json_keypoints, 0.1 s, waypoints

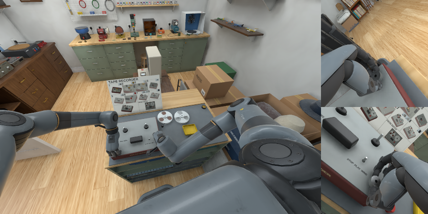R 403 -107 69, 0 0 -100, 100 -5 0, 10, tips 18 27 107, 25 63 108, 6 44 71, -13 40 63. L 439 157 86, 0 0 -100, 98 -20 0, 18, tips 16 -29 123, 25 -65 124, 6 -63 125, -14 -58 121. Base. Head -19 49. Camera 124 -27 754, 62 -22 -75, -33 -94 0
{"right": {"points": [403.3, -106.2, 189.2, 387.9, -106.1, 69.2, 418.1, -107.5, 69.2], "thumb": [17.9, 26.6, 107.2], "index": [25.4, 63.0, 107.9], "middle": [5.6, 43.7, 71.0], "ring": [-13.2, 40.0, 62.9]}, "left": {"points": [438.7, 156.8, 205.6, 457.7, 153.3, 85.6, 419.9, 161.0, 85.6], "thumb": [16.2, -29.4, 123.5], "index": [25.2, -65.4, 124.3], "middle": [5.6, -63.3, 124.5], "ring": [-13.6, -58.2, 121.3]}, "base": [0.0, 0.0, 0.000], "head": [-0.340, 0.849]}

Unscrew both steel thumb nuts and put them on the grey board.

{"right": {"points": [406.0, -104.3, 189.9, 397.9, -110.5, 69.9, 413.7, -98.1, 69.9], "thumb": [17.9, 30.1, 106.3], "index": [25.4, 59.5, 107.4], "middle": [5.6, 43.7, 67.0], "ring": [-13.2, 40.0, 58.9]}, "left": {"points": [438.2, 158.6, 205.1, 448.1, 164.5, 85.1, 427.7, 153.0, 85.2], "thumb": [18.1, -37.4, 121.3], "index": [25.3, -61.7, 123.6], "middle": [5.6, -60.8, 123.5], "ring": [-13.7, -58.7, 121.3]}, "base": [-0.1, 0.0, 0.000], "head": [-0.333, 0.852]}
